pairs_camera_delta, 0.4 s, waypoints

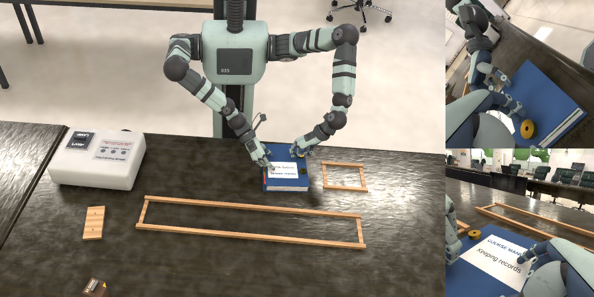R 182 49 1546, 66 52 54, 5 69 -72, 38, tips 17 5 105, 14 75 106, 5 37 61, -8 34 54. L 303 21 1563, 1 71 70, 100 -5 4, 41, tips 12 -12 104, 20 -66 105, 5 -67 105, -8 -34 55. Base. Camera 1170, 0 -71 -71

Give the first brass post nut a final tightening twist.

R: position x=+1 y=+4 z=+7 rotation rx=+0.3 ry=-0.5 rz=+0.3 grip=+1 thumb thumb_x=-5 thumb_y=+0 thumb_z=+0 index index_x=-1 index_y=+0 index_z=+0 middle middle_x=+0 middle_y=+0 middle_z=-1 ring ring_x=+0 ring_y=+0 ring_z=+0 | L: position x=-1 y=+1 z=-1 rotation rx=+0.1 ry=+0.0 rz=+0.1 grip=+1 thumb thumb_x=+0 thumb_y=+0 thumb_z=+0 index index_x=+0 index_y=+0 index_z=+0 middle middle_x=+0 middle_y=+0 middle_z=+0 ring ring_x=+0 ring_y=+0 ring_z=+0 | base forward=+0 left=+0 turn_left=+0.0
